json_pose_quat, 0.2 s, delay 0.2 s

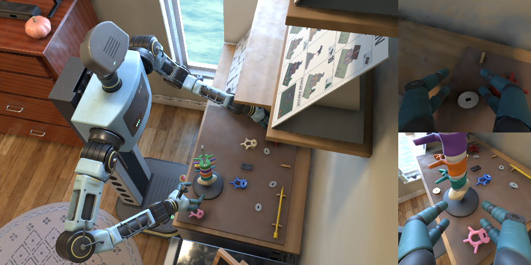R 337 -170 878, 38 66 -64, 87 -50 0, 58, tips 19 -37 131, 19 37 131, -19 37 131, -19 -37 131. L 591 291 814, 71 26 -65, 35 -94 0, 54, tips 19 35 131, 19 -35 131, -19 -35 131, -19 35 131. Base. Camera 589 -631 2257, -19 47 -87, 97 24 -8
{"right": {"position": [0.337, -0.170, 0.878], "rotation": [0.210, -0.784, -0.455, -0.365], "gripper": 0.058, "thumb": [0.019, -0.037, 0.131], "index": [0.019, 0.037, 0.131], "middle": [-0.019, 0.037, 0.131], "ring": [-0.019, -0.037, 0.131]}, "left": {"position": [0.591, 0.291, 0.814], "rotation": [0.074, -0.894, -0.160, -0.411], "gripper": 0.054, "thumb": [0.019, 0.035, 0.131], "index": [0.019, -0.035, 0.131], "middle": [-0.019, -0.035, 0.131], "ring": [-0.019, 0.035, 0.131]}, "base": [0.000, 0.000, 0.000]}

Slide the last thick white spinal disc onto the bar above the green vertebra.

{"left": {"position": [0.579, 0.278, 0.842], "rotation": [0.084, -0.880, -0.161, -0.439], "thumb": [0.019, 0.036, 0.131], "middle": [-0.019, -0.036, 0.131], "ring": [-0.019, 0.036, 0.131]}}
